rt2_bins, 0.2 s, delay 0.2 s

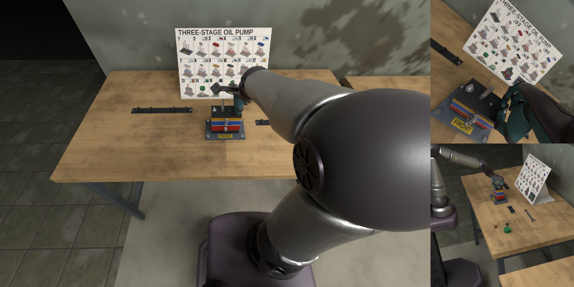R 507 80 117, 0 0 -100, 100 5 0, 1, tips 19 35 106, 20 57 108, 7 45 69, -10 42 62, -22 40 56. Camera 14 157 594, 57 1 -82, 2 -100 0

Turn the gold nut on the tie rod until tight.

0 128 126 128 128 128 128 237 128 127 128 128 131 128 128 128 128 128 128 128 128 128 128
